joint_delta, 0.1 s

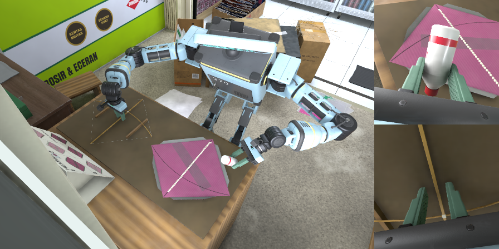R joints 107 60 -69 85 -98 97 28, 551 -430 30, -5 0 -100, -8 -100 0, 30. L joints 95 73 -65 127 -112 37 -163, 539 226 106, 62 -55 -56, -66 -75 0, 36. Torso joints 289. Base. Camera 1151 362 1034, -56 -34 -75, -53 85 1

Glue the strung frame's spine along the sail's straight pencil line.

R500500500500500500500473 L500500500500500500500464 B500500500
